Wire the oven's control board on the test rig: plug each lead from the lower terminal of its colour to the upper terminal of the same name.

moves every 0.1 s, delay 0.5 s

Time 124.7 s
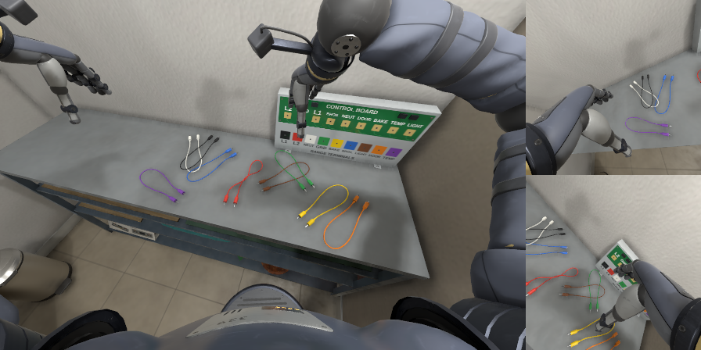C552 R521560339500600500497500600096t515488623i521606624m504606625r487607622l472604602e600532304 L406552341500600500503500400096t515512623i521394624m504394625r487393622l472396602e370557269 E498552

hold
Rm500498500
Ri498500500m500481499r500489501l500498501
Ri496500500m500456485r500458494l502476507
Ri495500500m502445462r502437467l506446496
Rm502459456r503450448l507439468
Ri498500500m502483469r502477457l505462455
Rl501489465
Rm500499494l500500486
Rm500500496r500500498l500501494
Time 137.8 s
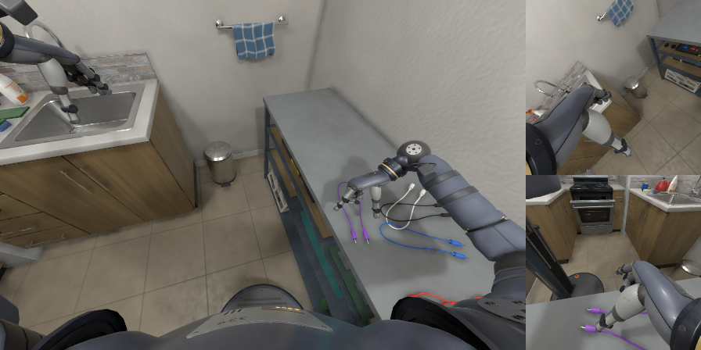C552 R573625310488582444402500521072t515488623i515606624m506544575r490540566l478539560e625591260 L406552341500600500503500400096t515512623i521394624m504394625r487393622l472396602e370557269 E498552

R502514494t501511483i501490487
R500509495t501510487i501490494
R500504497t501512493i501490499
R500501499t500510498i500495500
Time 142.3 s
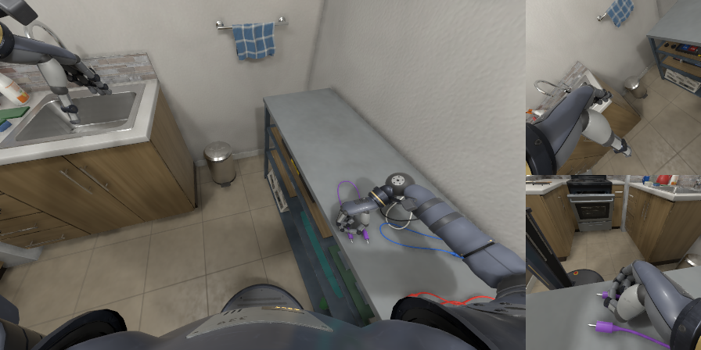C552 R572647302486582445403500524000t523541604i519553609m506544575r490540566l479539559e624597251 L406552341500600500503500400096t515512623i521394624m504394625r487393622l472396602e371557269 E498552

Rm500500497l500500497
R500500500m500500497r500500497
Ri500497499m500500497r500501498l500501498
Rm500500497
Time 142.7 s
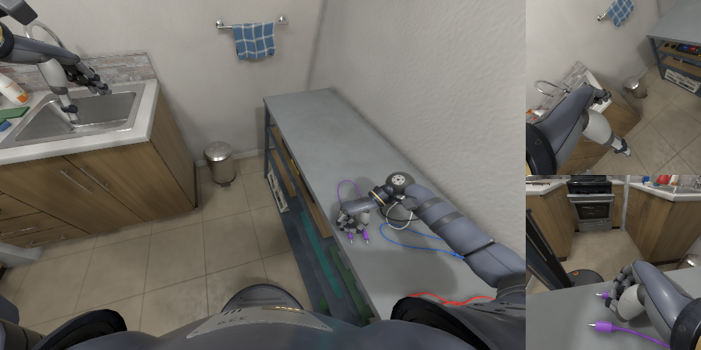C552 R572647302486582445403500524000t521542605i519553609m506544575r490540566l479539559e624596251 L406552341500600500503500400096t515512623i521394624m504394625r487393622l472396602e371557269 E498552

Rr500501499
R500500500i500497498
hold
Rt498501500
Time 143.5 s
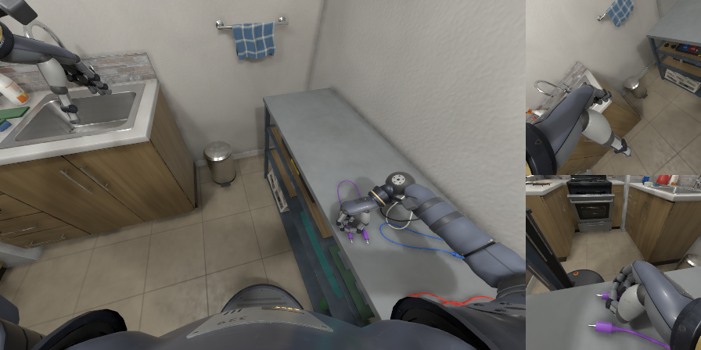C552 R572646301486582445403500524000t520540605i519552608m506544568r490541561l478540555e624596251 L406551341500600500503500400096t515512623i521394624m504394625r487393622l472396602e371557269 E498552

Rt498487502i498514500r500498503l500500503
Rt498487502i498514500m500500502r500498503l500500502
Rt498488502m500500502r500500502l500500502
Rt498492501i500503500m500500504
Rr500501501
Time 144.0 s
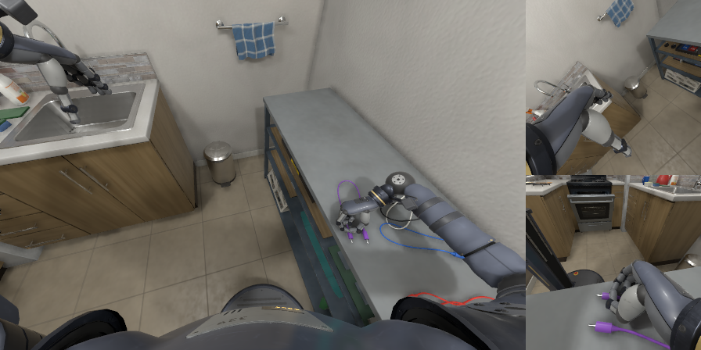C552 R572646301486582445403500524000t519540605i519553608m506544569r490541561l478540555e624596251 L406552341500600500503500400096t515512623i521394624m504394625r487393622l472396602e371557269 E498552

Rr500500501l501499501
R501499500t499499500r500500501
R502496502t499501500
R503490508t500502500
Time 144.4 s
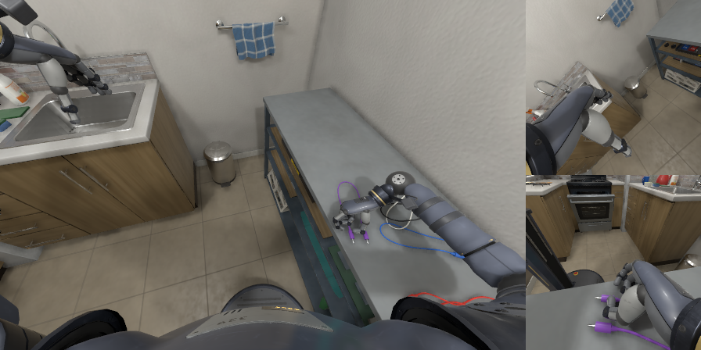C552 R572646302486582445403500524014t518527606i517567608m506544571r490540565l478540558e624596251 L406552341500600500503500400096t515512623i521394624m504394625r487393622l472396602e371557269 E498552

R504484514t501503500
R504483518t501503500
R504486518
R504490516
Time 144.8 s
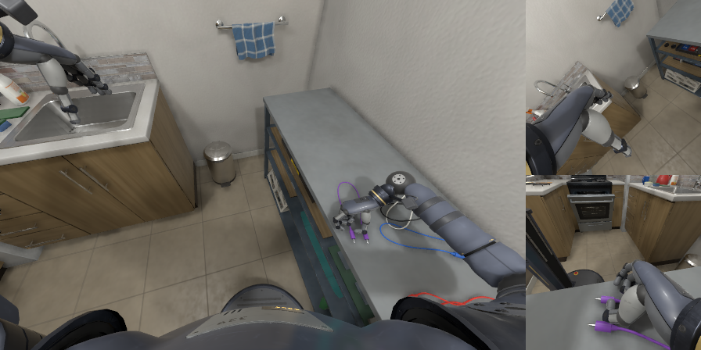C552 R572646302486582445403500524017t517523607i517568608m506544574r490540566l479539560e624596251 L406552341500600500503500400096t515512623i521394624m504394625r487393622l472396602e370557269 E498552

R503493512
R502496507
hold
hold
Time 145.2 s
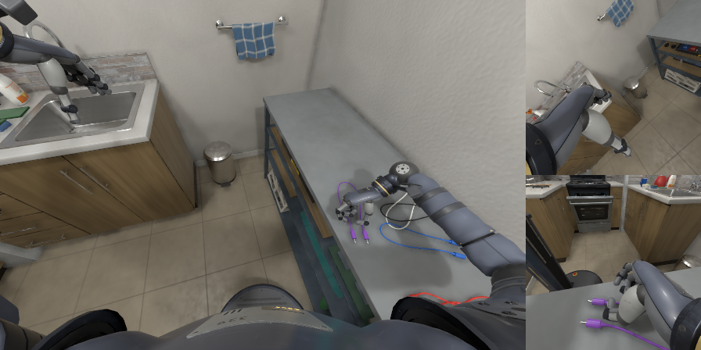C552 R574640308486582445403500524014t517526607i517568608m506544574r490540566l479539560e623595255 L406552341500600500503500400096t515512623i521394624m504394625r487393622l472396602e370557269 E498552

hold
hold
R508494501500502500500
R518489501500505500500
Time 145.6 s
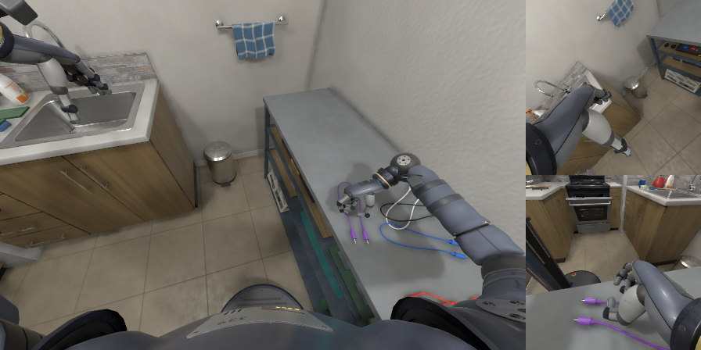C552 R575637312486582444403500524014t517527606i517568608m506544574r490540566l479539560e622596259 L406552341500600500503500400096t515512623i521394624m504394625r487393622l472396602e370557269 E498552

R528490499500509500500
R533494497500511500500
R530500494500510500500
R523506492500508500500
R512510492
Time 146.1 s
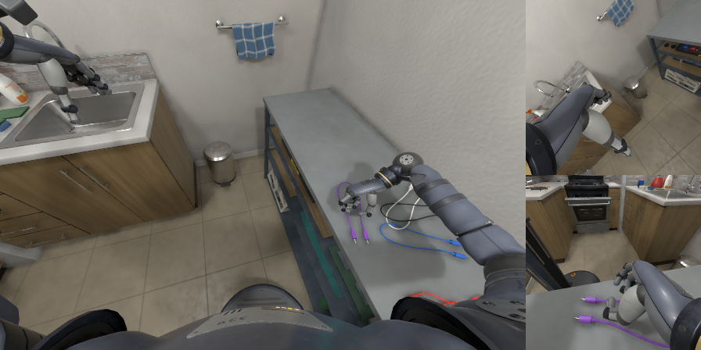C552 R576636312486582445403500525014t517527606i517568608m506544574r490540566l479539560e622595259 L406552341500600500503500400096t515512623i521394624m504394625r487393622l472396602e371557269 E498552

R503509493500502500500
R499506496
hold
hold
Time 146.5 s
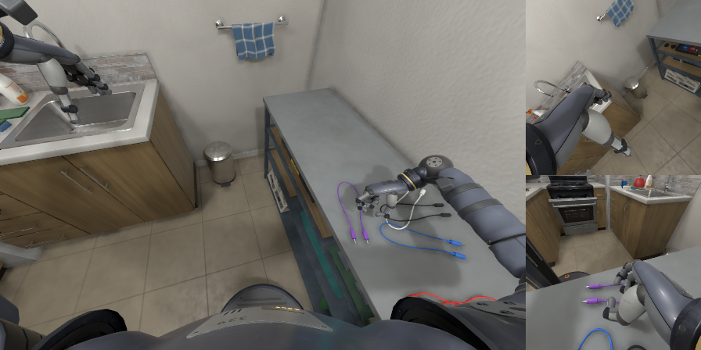C552 R589634311477582448408500539014t517527606i517568608m506544574r490540566l479539560e628589253 L406551341500600500503500400096t515512623i521394624m504394625r487393622l472396602e370557269 E498552

hold
hold
R497504496500493500500
R494509491500487500500
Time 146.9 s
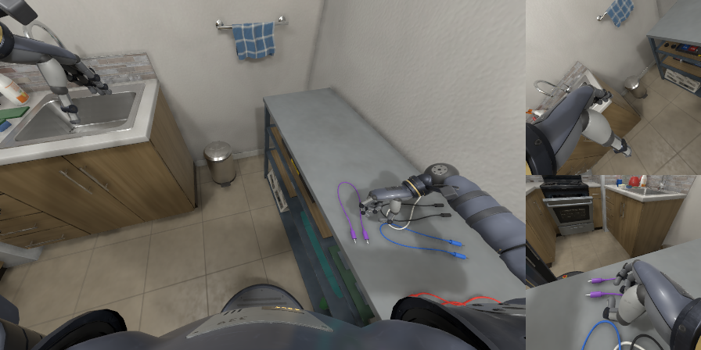C552 R591637308475582448409500543014t517527606i517568608m506544574r490540566l479539560e629588248 L406552341500600500503500400096t515512623i521394624m504394625r487393622l472396602e370557269 E498552

R493512488500485500500
R494512487500487499500
R495512486500492500500
R498511486500497500500
R500510489
R500509494
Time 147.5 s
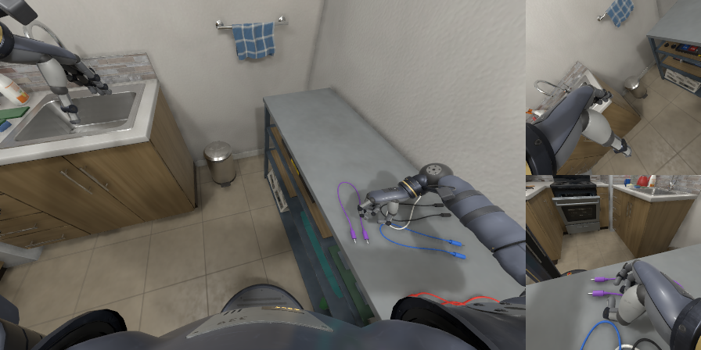C552 R590638307479582447407500536014t517527606i517568608m506544574r490540566l479539560e628590250 L406552341500600500503500400096t515512623i521394624m504394625r487393622l472396602e370557269 E498552

R501507497
R502506499
R503505499
R503505499
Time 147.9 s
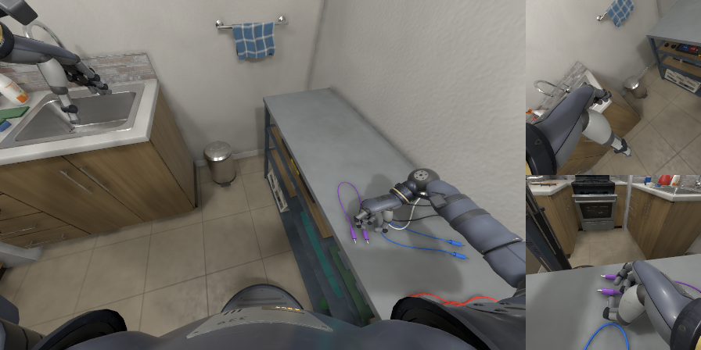C552 R589644301488582444402500521014t517527606i517568608m506544574r490540566l479539560e627591249 L406552341500600500503500400096t515512623i521394624m504394625r487393622l472396602e371557269 E498552

hold
hold
Rt500503500i500495500
Rt500504500
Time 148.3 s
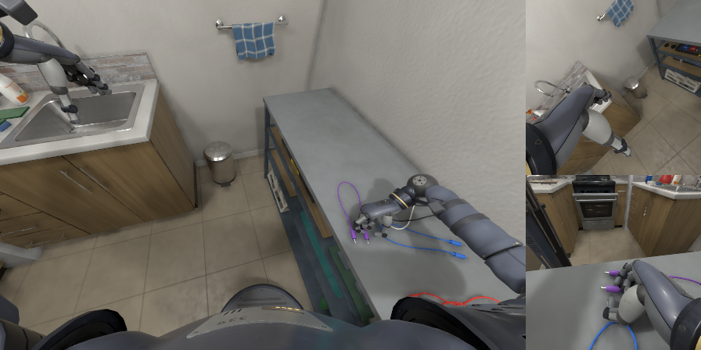C552 R589647299488582444402500522014t517527606i517568608m506544574r490540566l479539560e627592248 L406552341500600500503500400096t515512623i521394624m504394625r487393622l472396602e370557269 E498552

Ri500495500
Rt500503500i501495500
Ri501495500
Rt500502500i501494500
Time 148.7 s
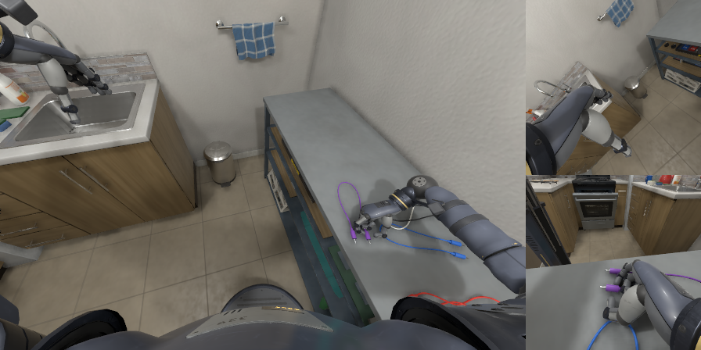C552 R590648299488582445402500521014t517527606i518568608m506544574r490540566l479539560e627592248 L406552341500600500503500400096t515512623i521394624m504394625r487393622l472396602e371557269 E498552

Rt500503500i500499500
Rt500501499i500498499
Rt501504498i501494497m500500498r500500498l500500498
Rt501507496i501491495m500500497r500500497
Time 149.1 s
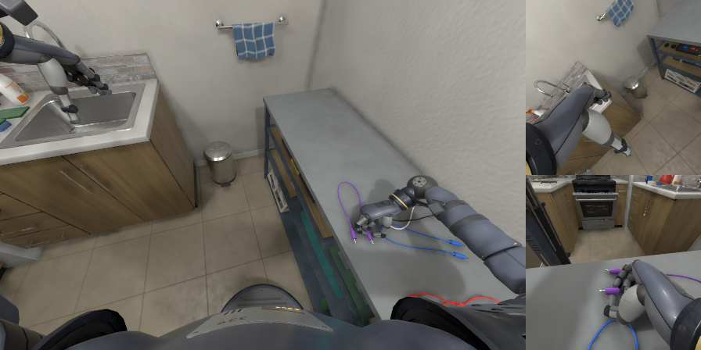C552 R590648299488582445402500521007t517531607i518562608m506544574r490540566l479539560e627592248 L406552341500600500503500400096t515512623i521394624m504394625r487393622l472396602e371557269 E498552

Ri501491495m500500497r500500497l501500497
Rt501508496m500500497r500500497
R501501500499500500500m500500497r500500497l501500498
Rm500500497r500500497l500500498
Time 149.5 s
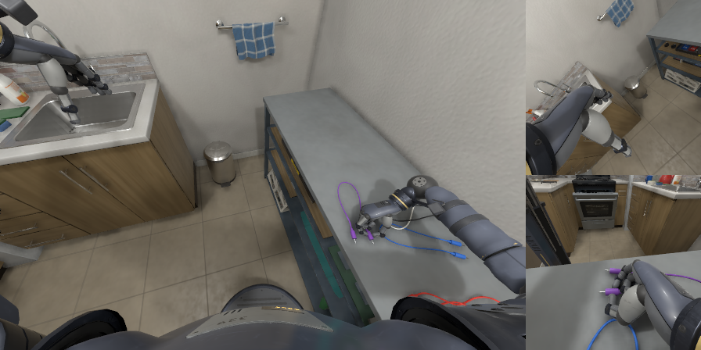C552 R590648299488582445402500521004t517533607i518559609m506544574r490540566l479539560e627592248 L406552341500600500503500400096t515512623i521394624m504394625r487393622l472396602e371557269 E498552

Ri502491496m500500497r500500497l500500498
Rt500511495i502489494m500500497l500500498
R500499499t501520488i504481487m500500497r499501498l500501498
R500496499t504529479i507474478m500501498
